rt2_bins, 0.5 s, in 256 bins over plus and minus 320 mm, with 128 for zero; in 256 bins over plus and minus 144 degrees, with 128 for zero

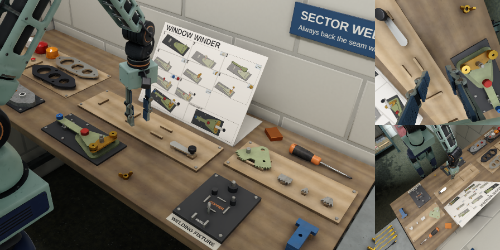R 505 40 102, 1 5 -100, -96 26 1, 42. Base. Camera -213 -705 798, 65 50 -58, 63 -77 4

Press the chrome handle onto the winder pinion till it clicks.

0 144 89 121 126 129 141 178 128 128 128
